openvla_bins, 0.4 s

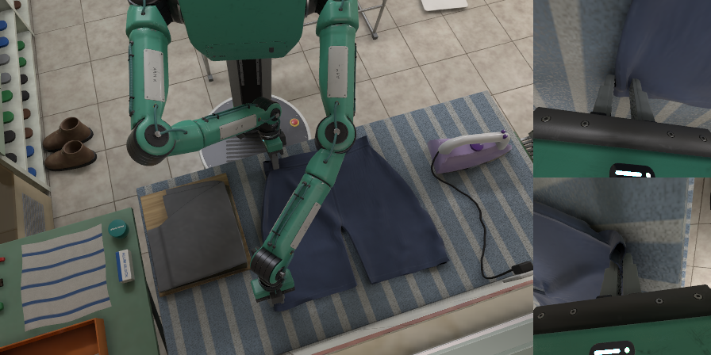R 28 -44 1311, 14 75 64, -25 -60 76, 4. L 28 360 1149, 11 66 74, 95 -28 11, 21. Base. Camera 2037, -1 -38 -93

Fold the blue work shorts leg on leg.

128 128 128 128 128 128 13 130 127 128 128 129 128 18 128 128 128
